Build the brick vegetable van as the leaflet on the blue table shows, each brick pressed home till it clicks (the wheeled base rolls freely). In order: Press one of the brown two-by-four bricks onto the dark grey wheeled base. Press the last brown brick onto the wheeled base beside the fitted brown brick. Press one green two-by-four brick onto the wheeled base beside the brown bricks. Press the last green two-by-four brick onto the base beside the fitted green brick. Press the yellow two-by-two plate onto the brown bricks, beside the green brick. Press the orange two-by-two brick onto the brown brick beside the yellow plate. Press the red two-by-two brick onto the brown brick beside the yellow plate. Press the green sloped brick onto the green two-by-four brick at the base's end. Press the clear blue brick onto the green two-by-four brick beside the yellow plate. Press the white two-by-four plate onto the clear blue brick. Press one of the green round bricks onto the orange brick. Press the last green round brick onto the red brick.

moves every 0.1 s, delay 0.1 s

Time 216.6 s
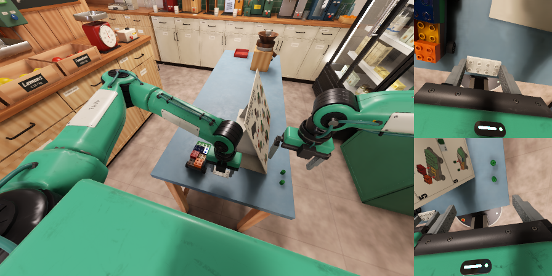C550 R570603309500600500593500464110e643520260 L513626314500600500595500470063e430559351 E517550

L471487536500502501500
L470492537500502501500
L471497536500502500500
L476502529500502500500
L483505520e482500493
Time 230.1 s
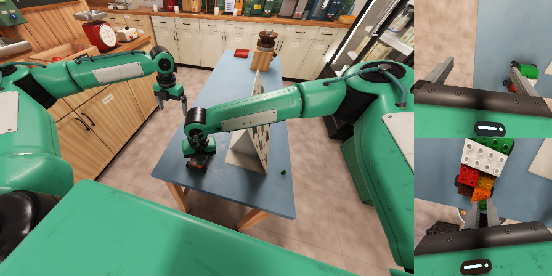C550 R495623321500600500599500515014e582539311 L462602374500600500594500465110e381549330 E517550

hold
hold
hold
R500499498500500500514
hold
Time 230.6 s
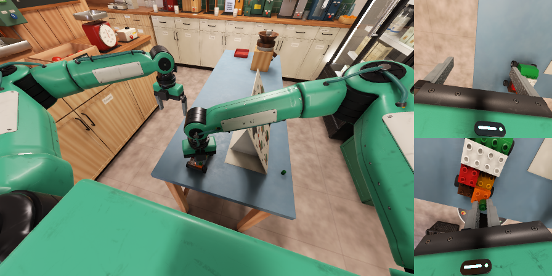C550 R496623321500600500599500515014e582539311 L462602374500600500594500465110e381549330 E517550

hold
hold
hold
R501492499
R501481499500500500508
R513480492
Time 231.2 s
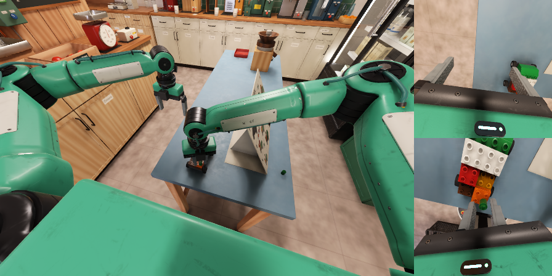C550 R495622321501600500599500515028e582539311 L462602374500600500594500465110e381549330 E517550

R531488481500499500500
R545496475
R549501474500499500500
R550503476500498500500e545497480
R550505479e546497477
